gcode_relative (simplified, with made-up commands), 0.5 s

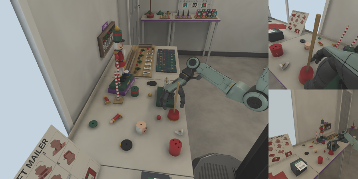R 460 -89 69, -10 39 -91, 96 27 0, 81, tips 19 6 149, 31 106 150, 8 106 150, -14 48 79. Base. Camera 514 651 739, 18 -77 -61, -98 -20 -3

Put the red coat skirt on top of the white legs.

G91 G1 X-1.9 Y4.9 Z-11.2 A1.0 B0.3 C1.6 S80.7
